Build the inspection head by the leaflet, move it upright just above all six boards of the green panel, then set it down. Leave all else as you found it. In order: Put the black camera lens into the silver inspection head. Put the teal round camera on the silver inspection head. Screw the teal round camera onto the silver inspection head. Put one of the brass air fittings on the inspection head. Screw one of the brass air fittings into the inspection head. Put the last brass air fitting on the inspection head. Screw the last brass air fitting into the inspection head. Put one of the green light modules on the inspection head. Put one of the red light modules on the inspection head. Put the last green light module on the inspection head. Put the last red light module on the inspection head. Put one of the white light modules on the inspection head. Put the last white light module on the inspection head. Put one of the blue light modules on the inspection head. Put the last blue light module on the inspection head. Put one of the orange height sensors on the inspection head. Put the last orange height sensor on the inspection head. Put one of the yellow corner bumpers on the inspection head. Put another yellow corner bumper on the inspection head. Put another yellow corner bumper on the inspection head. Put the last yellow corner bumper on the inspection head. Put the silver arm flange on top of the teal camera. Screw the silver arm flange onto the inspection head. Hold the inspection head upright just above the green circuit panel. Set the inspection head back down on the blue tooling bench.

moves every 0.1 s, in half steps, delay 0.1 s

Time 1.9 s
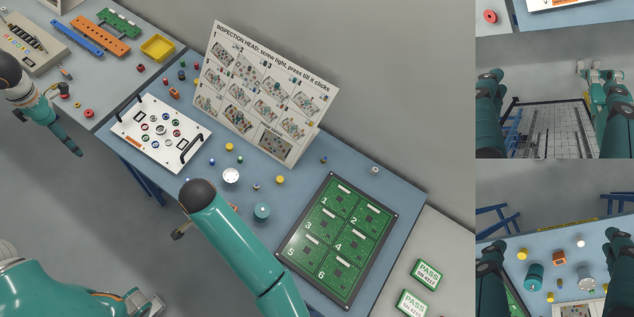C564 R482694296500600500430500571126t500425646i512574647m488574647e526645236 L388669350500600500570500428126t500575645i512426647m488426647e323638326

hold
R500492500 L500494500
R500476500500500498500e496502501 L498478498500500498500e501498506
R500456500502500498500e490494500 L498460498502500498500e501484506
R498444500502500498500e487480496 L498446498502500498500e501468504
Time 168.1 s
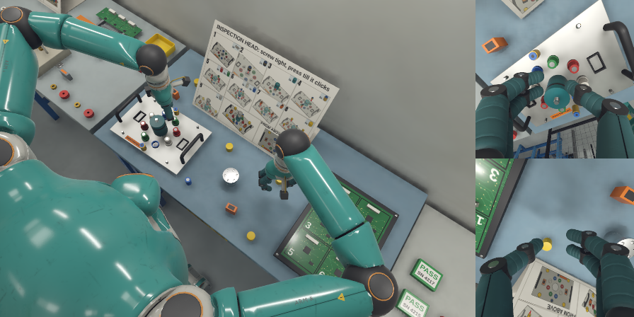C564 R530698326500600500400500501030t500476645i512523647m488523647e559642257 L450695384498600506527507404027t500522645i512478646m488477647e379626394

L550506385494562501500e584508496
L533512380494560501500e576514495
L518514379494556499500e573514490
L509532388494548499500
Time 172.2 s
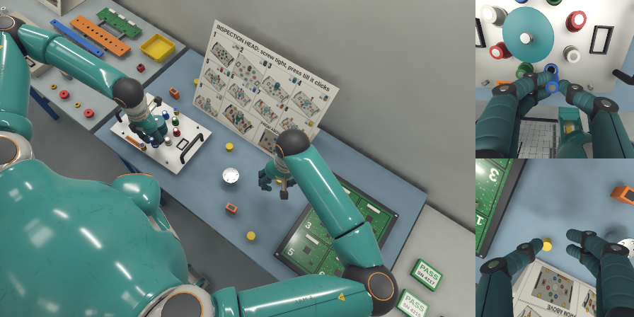C564 R530698326500600500400500501030t500476645i512523647m488523647e559642257 L436707368501600501583500445006t500512645i512489646m488489646e367632393

hold
hold
L504508499505500505500
L506514499507500509500
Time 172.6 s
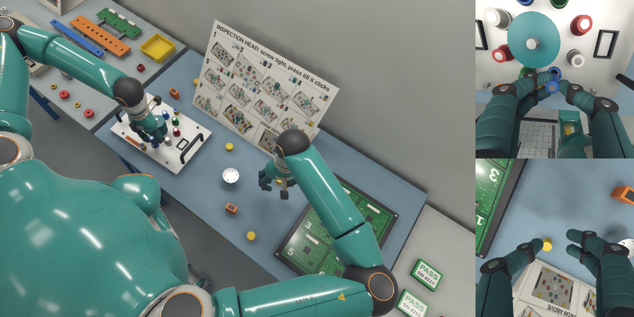C564 R530698326500600500400500501030t500476645i512523647m488523647e559642258 L436708369501600502584500445006t500512645i512489646m488489646e367632392

L506514499
L502512500502500502500
L498512500
L498510500
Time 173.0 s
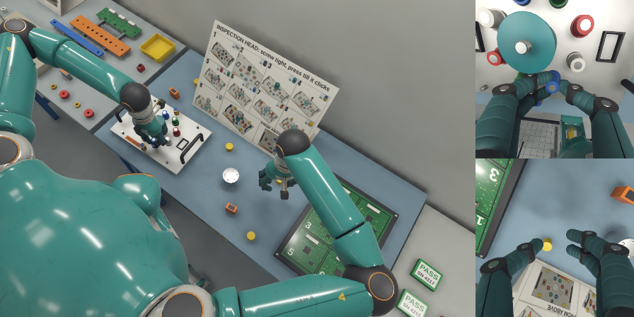C564 R530698326500600500400500501030t500476645i512523647m488523647e559642258 L436711368496600504584505445006t500512645i512489646m488488646e371634394

L502512502
L502518502
L500522502
L500526502
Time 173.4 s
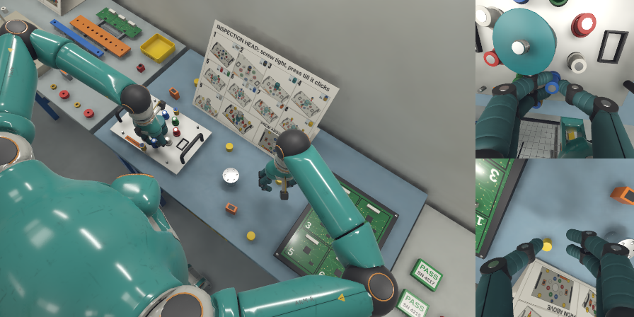C564 R530698326500600500400500501030t500476645i512523647m488523647e559642258 L436712368496600504584505446005t500511644i512489646m488488646e372635394

L500520500
hold
hold
hold
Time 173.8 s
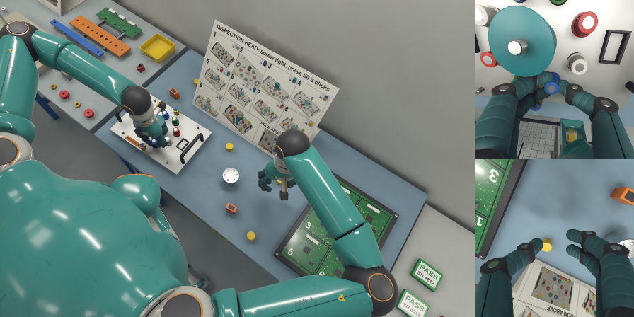C564 R530698326500600500400500501030t500476645i512523647m488523647e559642258 L436713368496600505584506446005t500511644i512489646m488488646e372636394

L500510502t500486494i500512496m500512496
L500502500500500500500t500495498i500504499m500504499
L500502500t500501500i500499500m500499500
L502502500t500502500i500498500m500498500
L500498500t500503500i500497500m500497500
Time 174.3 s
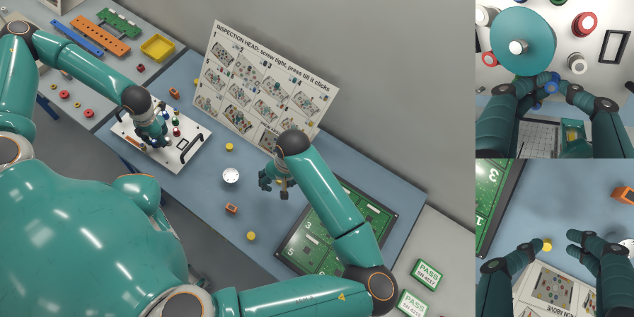C564 R530698326500600500400500501030t500476645i512523647m488523647e559642258 L436713368496600505584506445007t500512644i512488646m488487646e372636394

L500490500t500499500i500501500m500501500
L501464504500502498500t500504500i500496500m500496500
L502438512t500514501i500485500m500486500
L505422543500504500500t500518501i500482500m500483500
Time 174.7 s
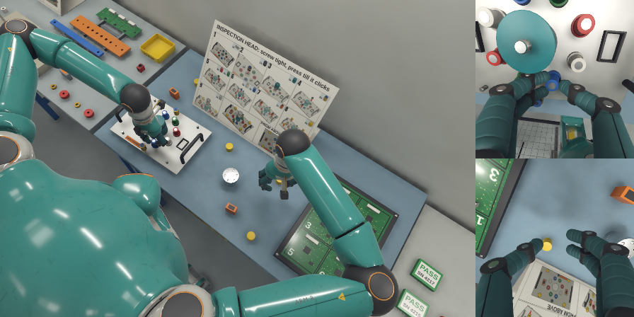C564 R530698326500600500400500501030t500476645i512523647m488523647e559642258 L437709369497600505583505445012t500514644i512485646m488484646e371634394

L509424579498506500500i500487500m500488500
L516446610498508498500m500495500e479470490
L516476622496510499500e494488497
L516494631496510499500e508504503
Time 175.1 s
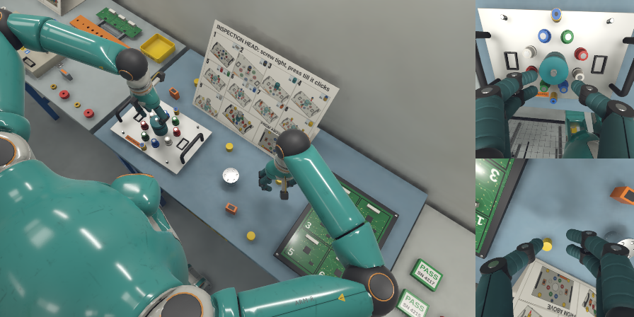C564 R530698326500600500400500501030t500476645i512523647m488523647e559642257 L438694384498600504581504442045t500531646i512469646m488469646e366625392

L517504629498508498500e519514507
L520504621500508498500e531514507
L522512607498508498500
L525534569500506498500
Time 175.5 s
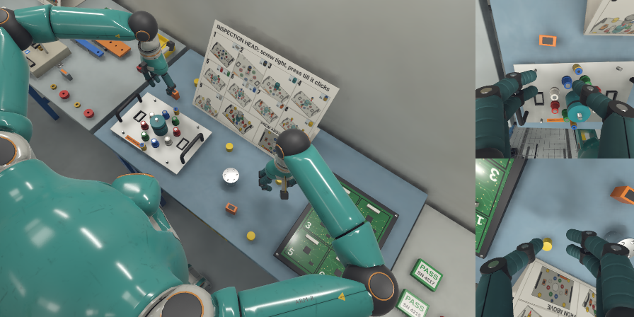C564 R530698326500600500400500501030t500476645i512523647m488523647e559642258 L442694412499600501577501436046t500532645i512469646m488469646e370627393

L525556535502504498500i500501500
L516564513
L508558503500502500500
L502536498
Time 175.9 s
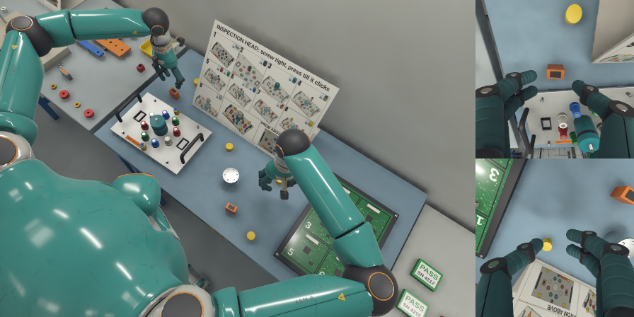C564 R530698326500600500400500501030t500476645i512523647m488523647e559642258 L446704422500600501575500434046t500532645i512469646m488469646e378634394

L500514498
hold
hold
L499510496
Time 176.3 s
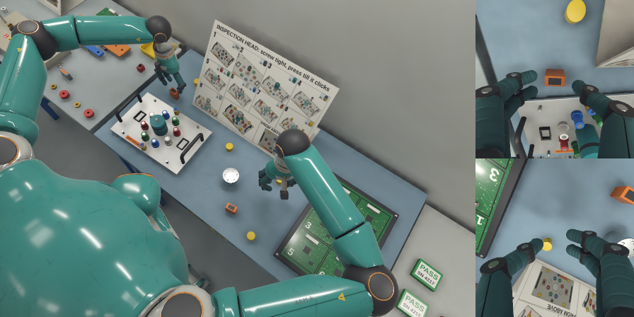C564 R530698326500600500400500501030t500476645i512523647m488523647e559642257 L446708422500600500575500433045t500532645i512469646m488469646e378636394

L497520493500498500500
L497526495
L498526498t500496500i500504500m500504500
L500522500t500488500i500512500m500512500
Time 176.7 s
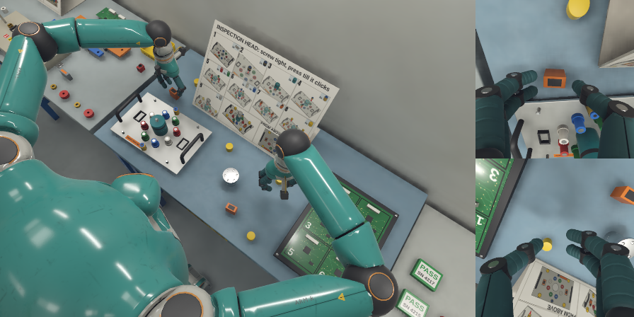C564 R530698326500600500400500501030t500476645i512523647m488523647e559642257 L446712421500600500575500434045t500532645i512469646m488469646e378637394

L500516500t500488500i500512500
L500508500t500497500i500502500m500502500
L500504500t500491497i500506498m500506498
Lt500483493i500513496m500513496
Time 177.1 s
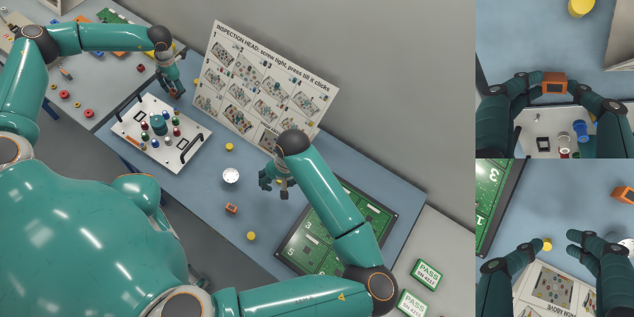C564 R530698326500600500400500501030t500476645i512523647m488523647e559642257 L446715421500600500575500434029t500523646i512478647m488477647e378639394

Lt500478491i500517494m500517494
Lt500480491
Lt500479491i500517494m500517494
L500498498500498498500
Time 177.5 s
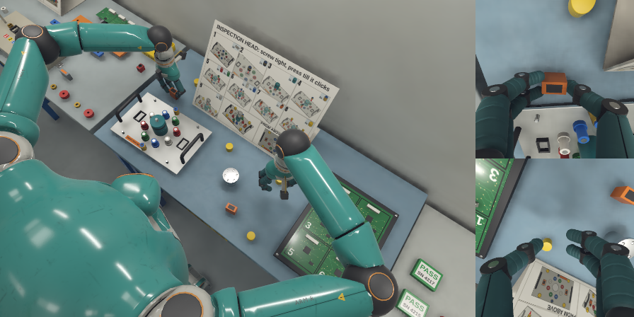C564 R530698326500600500400500501030t500476645i512523647m488523647e559642257 L446716421500600500575500434025t500521645i512479646m488478646e378639394

L497478495500484500500
L491456492500466500500
L481452483500446500500
L467462470500430500500
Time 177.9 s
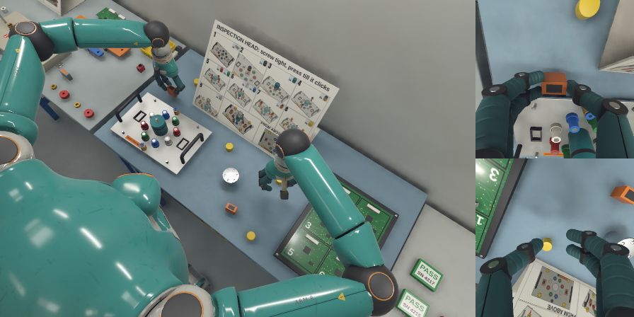C564 R530698326500600500400500501030t500476645i512523647m488523647e559642258 L444709420500600501586500449025t500521645i512479646m488478646e376637394

L463474465500424500500
L461484465500422502500e461476491
L461494465498420502500e463478490
L463496465500420500500
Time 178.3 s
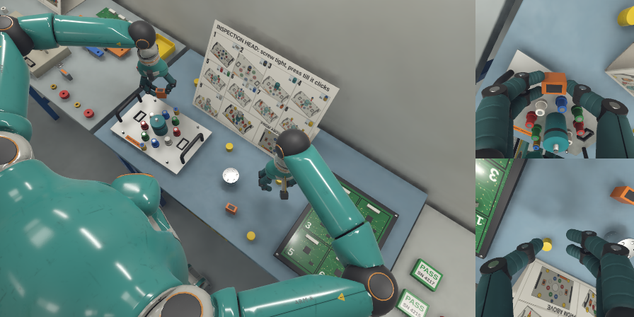C564 R530698326500600500400500501030t500476645i512523647m488523647e559642257 L436704412499600501600501503025t500521645i512479646m488478646e367631392

L461498465500420500500
L460502463500422502500
L456504458500422502500
L453508455500426500500
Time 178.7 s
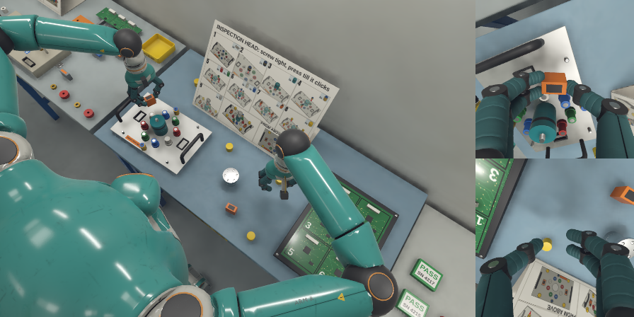C564 R530698326500600500400500501030t500476645i512523647m488523647e559642257 L428704404499600502581500559025t500521645i512479646m488478646e358628390

L456516460500448500500
L465520470500472500500
L481514483
hold
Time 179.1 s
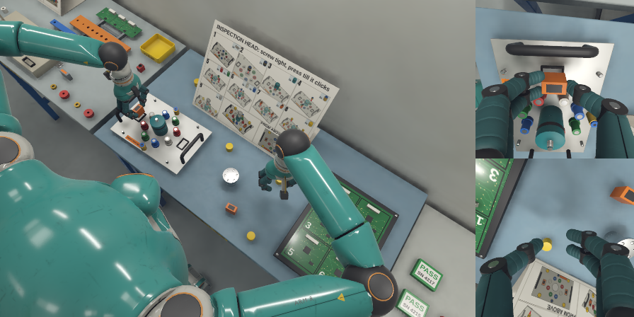C564 R530698326500600500400500501030t500476645i512523647m488523647e559642257 L419708396499600502557499582025t500521645i512479646m488478646e350627386

L500502498498500502500
hold
hold
L499504504
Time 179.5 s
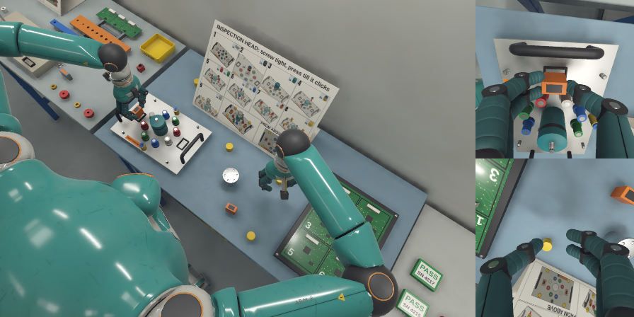C564 R530698326500600500400500501030t500476645i512523647m488523647e559642257 L419708396498600501557501582025t500521645i512479646m488478646e349627386

L499508504498502502500
L500510502
L500510502
L500510500
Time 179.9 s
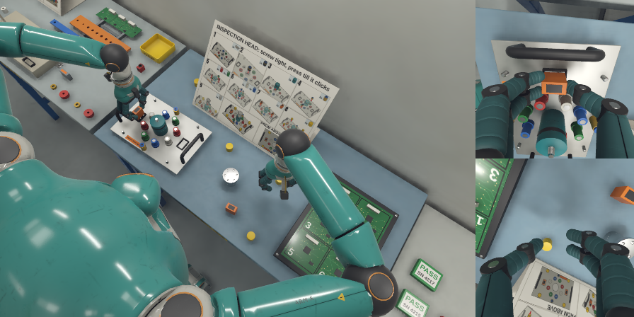C564 R530698326500600500400500501030t500476645i512523647m488523647e559642257 L419710396497600500557502582025t500521645i512479646m488478646e350628386

L500510500
L500510500
L500514500
L500520500
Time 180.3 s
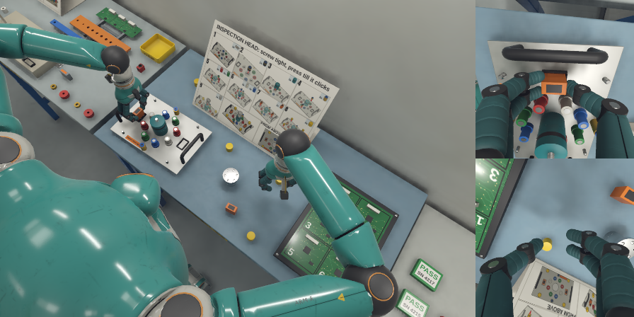C564 R530698326500600500400500501030t500476645i512523647m488523647e559642257 L419711396497600500557502582025t500521644i512479646m488478646e350629386

L500524500
L500524500
hold
hold
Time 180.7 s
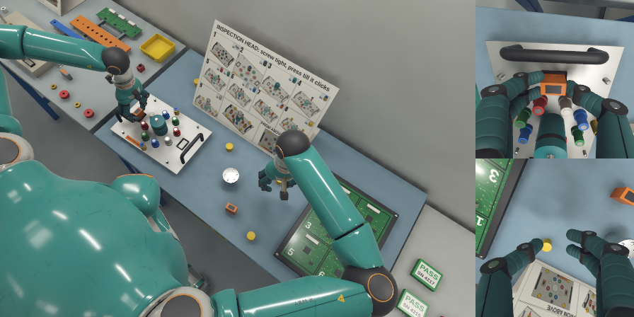C564 R530698326500600500400500501030t500476645i512523647m488523647e559642257 L419712396497600500557501582025t500520644i512478646m488478645e351630386

hold
R521484481 L500512500t500485495i500513497m500513497
R541472460 L500504500t500495498i500505499m500505499
R546472453 L500502500t500501500i500499500m500499500
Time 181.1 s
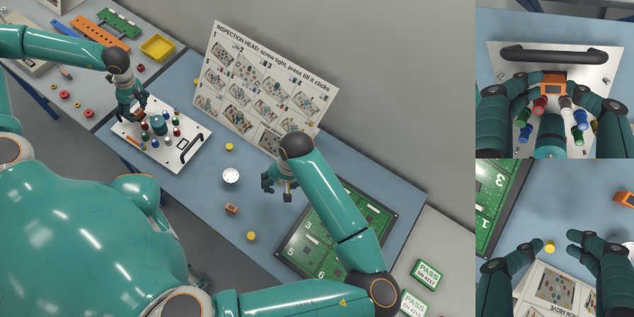C564 R533696323500600500400500501030t500476645i512523647m488523647e560641255 L419712396497600500557502582025t500520644i512478646m488477646e351630387

R540482458 Lt500502500i500498500m500498500
R524490476 L502502500t500503500i500497500m500497500
L502494498t500500499i500501500m500501500
L503468496500502500500t500505500i500496500m500496500
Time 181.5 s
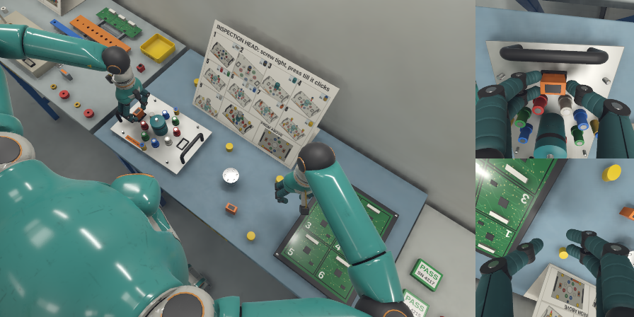C564 R540693316500600500400500501030t500476645i512523647m488523647e561637244 L419712396497600500557502582031t500523644i512475646m488474646e351630387

L510440490500508500500t500507501i500495500e499468496
L534428465500520500500t500507501i500495500m500495500
L559432439500528500500t500505501
L576450420500536500500t500503501m500498501
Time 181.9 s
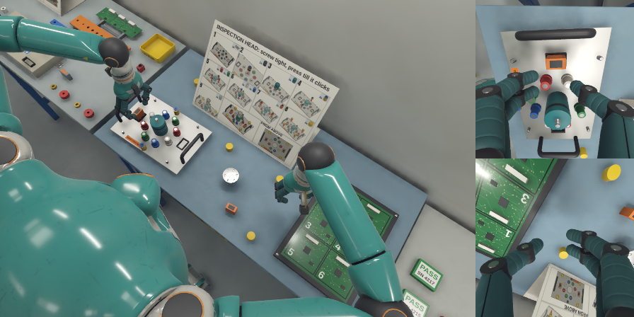C564 R540693316500600500400500501030t500476645i512523647m488523647e561637244 L424699391498600500565501576042t500530644i512470646m488470646e352625386

L584470411498544500500
L589484407498548500500
L589492406498550500500i500499500e618508522
L589498406498552500500e626506511
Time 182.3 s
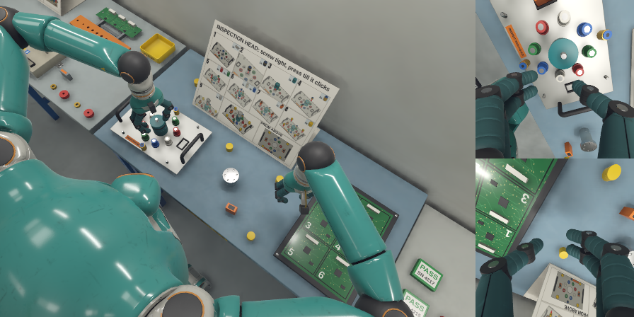C564 R540693316500600500400500501030t500476645i512523647m488523647e561637244 L443693372498600500587502550045t500532645i512470646m488469647e370625392

L589500407498554500500e630510502
L589502407498554498500e630512489
L589502407498554498500e630512477
L591502408498554498500e628508465
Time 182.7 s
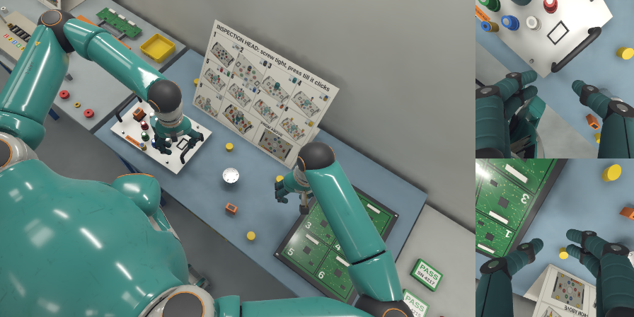C564 R540693316500600500400500501030t500476645i512523647m488523647e561637244 L463693351498600500599502511046t500532645i512469646m488469647e399627393

L591506406498552498500
L589514407498546498500
L586522409498544498500
L581540414498538498500
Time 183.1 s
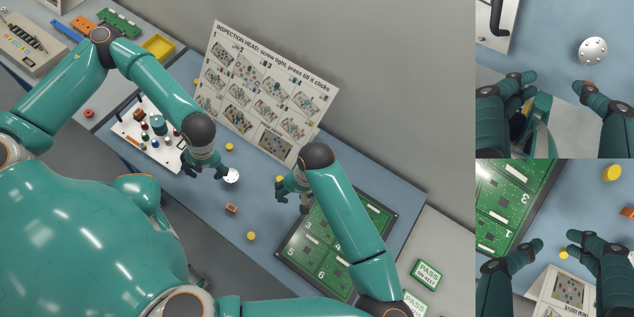C564 R540693316500600500400500501030t500476645i512523647m488523647e561637244 L483695331499600500597501474046t500532645i512469646m488469647e426630383

L574554423500532498500
L549560449500520498500
L524556476500510498500
L507534493
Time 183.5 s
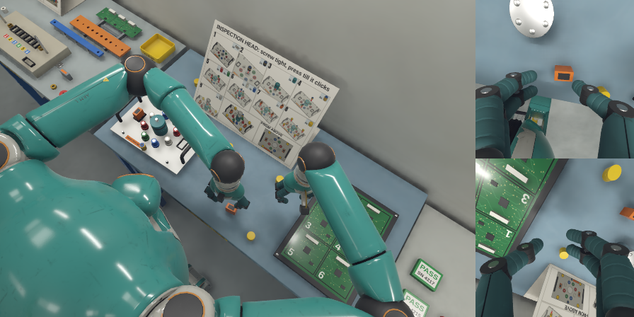C564 R540693316500600500400500501030t500476645i512523647m488523647e561637244 L496706317499600501589501455046t500532645i512469646m488469647e444637370

L500512498498500498500
hold
hold
L507502497
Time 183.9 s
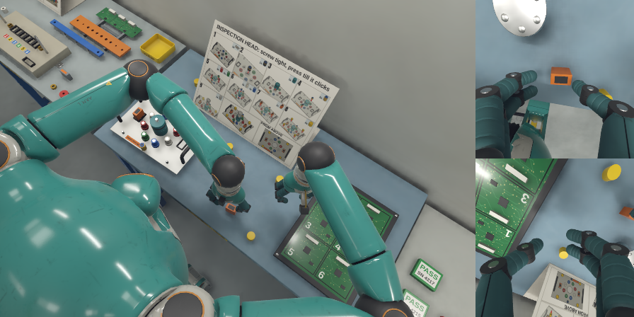C564 R540693316500600500400500501030t500476645i512523647m488523647e561637244 L497709316500600500589500454046t500532645i512469646m488469647e445639369

L513506494
L511510496
L505514497
R500500500 L502520498
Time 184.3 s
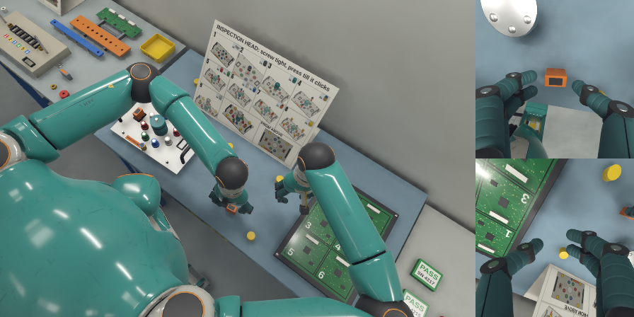C564 R540693316500600500400500501030t500476645i512523647m488523647e561637244 L499710316500600500589500454046t500532645i512469646m488469647e446640367

L502524498t500496500i500503500m500504500
L500520500t500488500i500511500m500512500
L500514500t500488500i500511500m500512500
L500508500t500496500i500504500m500501500
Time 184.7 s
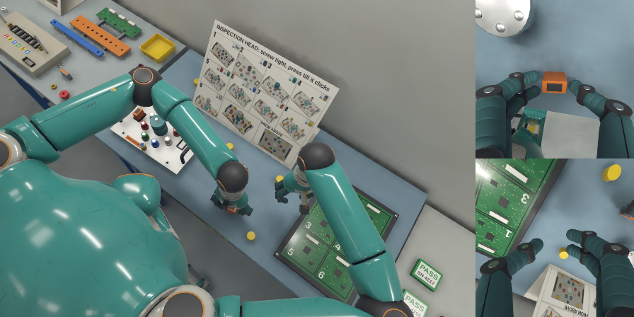C564 R540693316500600500400500501030t500476645i512523647m488523647e561637244 L499715315500600500589500454032t500525645i512475646m488476647e446643366

Lt500495498i500503499m500505498
Lt500487495i500509497m500512496
Lt500479491i500515495m500518494
hold
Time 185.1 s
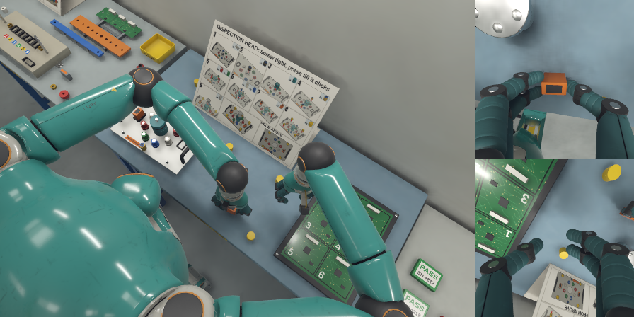C564 R540693316500600500400500501030t500476645i512523647m488523647e561637244 L499716315500600500589500454026t500522645i512478646m488478646e446643366

Lt500479492i500515495m500518494
L500494500500502500500t500482493i500513496m500517495
L500470502500510500500t500487495i500509497m500514496
L496440510500520500500t500488496i500502500m500517495
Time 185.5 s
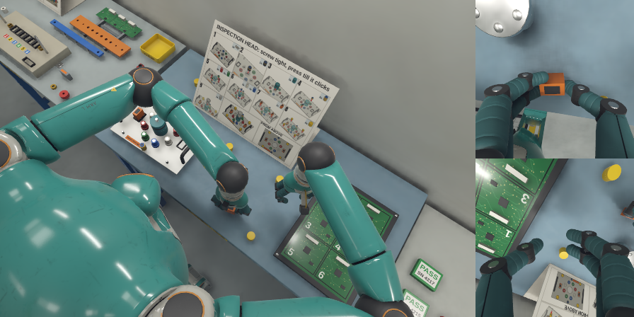C564 R540693316500600500400500501030t500476645i512523647m488523647e561637244 L499714315500600500588500453021t500519644i512485644m488477647e446643366

L486418534500538500500i500501500
L477412561500556498500
L467436586500568500500t500487495i500503499m500518494
L459466601500574500500t500485494i500504499m500520493
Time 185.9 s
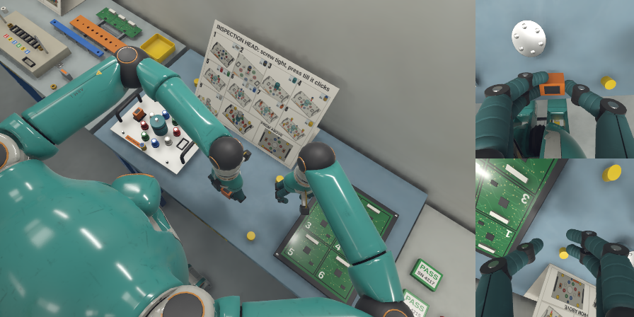C564 R540693316500600500400500501030t500476645i512523647m488523647e561637244 L495697325501600500568499426022t500519644i512484645m488477647e441633373

L452484603500576500500t500483492i500506498m500521492
L445488598500578500500t500482492m500522492
L436492591500580500500t500481492i500507498m500524491
L427494585502578500500
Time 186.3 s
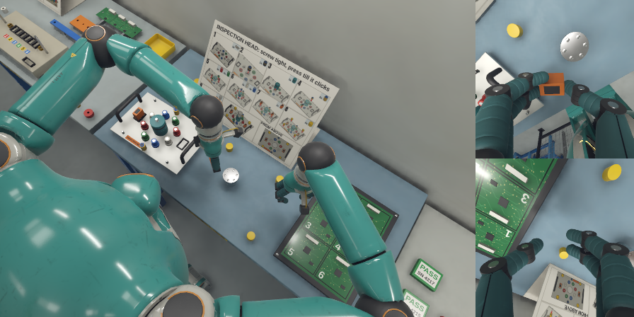C564 R540693316500600500400500501030t500476645i512523647m488523647e561637244 L484693347501600499516499401021t500519644i512484644m488477647e423631385

L415496581502578500500
L408504576500576500500
L416532565500566500500e395508519
L432558551502552500500
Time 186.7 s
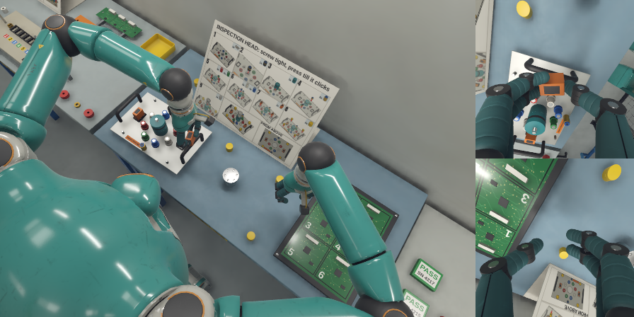C564 R540693316500600500400500501030t500476645i512523647m488523647e561637244 L465694364502600499461500408020t500519644i512485644m488477647e399631393

L458566529502534500500
L484558511500516500500t500484494i500503499m500522492
L497534504500506500500t500488496i500500501m500519493
Lm500519494
